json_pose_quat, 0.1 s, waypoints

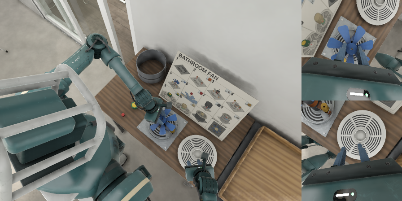R 333 -293 85, 28 37 -89, 79 -62 0, 37. L 373 -45 108, 17 -38 -91, -91 -42 0, 32. Base. Camera 155 -243 1051, 24 30 -92, 73 -68 -4
{"right": {"position": [0.333, -0.293, 0.085], "rotation": [0.107, -0.873, -0.425, -0.215], "gripper": 0.037}, "left": {"position": [0.373, -0.045, 0.108], "rotation": [0.115, 0.824, -0.525, 0.179], "gripper": 0.032}, "base": [0.000, 0.000, 0.000]}

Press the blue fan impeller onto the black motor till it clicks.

{"right": {"position": [0.333, -0.292, 0.086], "rotation": [0.107, -0.872, -0.426, -0.214]}, "left": {"position": [0.372, -0.045, 0.092], "rotation": [0.112, 0.828, -0.520, 0.179], "gripper": 0.000}, "base": [0.000, 0.000, -0.001]}
